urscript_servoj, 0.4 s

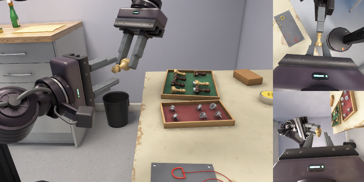R joints 52 13 -70 82 -27 27 -44, 448 247 194, -14 99 0, 0 0 -100, 38. L joints 112 82 -104 107 -74 33 -141, 442 298 199, 8 -57 -82, -99 -14 0, 26. Torso joints 692. Camera 803 -10 350, -67 61 -43, 69 72 -5
servoj([0.9037, 0.2200, -1.2146, 1.4239, -0.4734, 0.4665, -0.7619]) # right
rq_move(168) # right
servoj([1.9482, 1.4375, -1.8185, 1.8670, -1.3002, 0.5820, -2.4543]) # left
rq_move(196) # left
set_torso([0.692])

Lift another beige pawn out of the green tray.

servoj([0.9155, 0.1237, -1.2335, 1.3532, -0.4533, 0.4363, -0.7682]) # right
servoj([1.9488, 1.4370, -1.8177, 1.8686, -1.3003, 0.5818, -2.4518]) # left
rq_move(255) # left
